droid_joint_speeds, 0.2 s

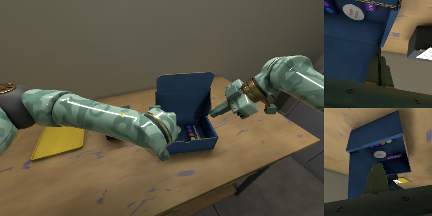R joints 83 55 -58 107 122 -88 -12, 547 -181 143, 19 56 -81, -98 13 -14, 0. L joints 103 16 -96 119 77 -123 147, 544 21 129, 81 3 -59, -4 100 -1, 2. Torso joints 211. Base. Head 0 40. Camera 208 0 453, 76 0 -64, 0 -100 0

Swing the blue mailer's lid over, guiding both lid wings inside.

[-0.12, 0.08, 0.01, 0.16, -0.10, 0.11, 0.00, 1.00, -0.16, -0.13, -0.42, 0.18, -0.56, -0.52, 0.70, 1.00, 0.000, 0.000, 0.000, 0.00, 0.00, 0.00]
